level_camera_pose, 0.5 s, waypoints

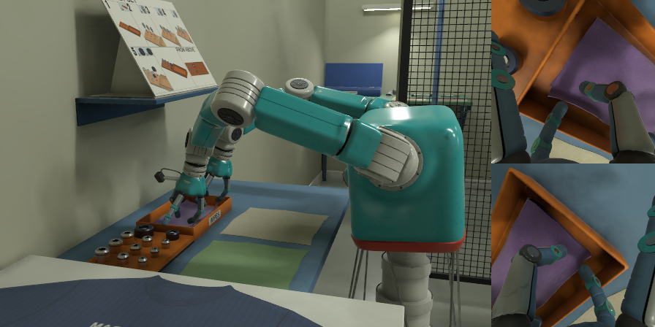R -106 437 1509, -25 96 8, 87 26 -43, 25, tips 0 -19 123, 96 0 109, 0 19 123, -92 0 112. L -169 438 1312, -24 97 8, -86 -25 44, 24, tips 0 19 123, 93 0 111, 0 -19 123, -96 0 108. Base. Camera 488, 0 22 98, 100 1 0
R473609627475596508587526457025t500500500i500500500m500500500r500500500 L458610578476597508414475544024t500500500i500500500m500500500r500500500 B500500500

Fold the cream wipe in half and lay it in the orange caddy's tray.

R475604627475597508587526457025m500501499r496500496 L459604577476597508414475544025i503500497m500499500
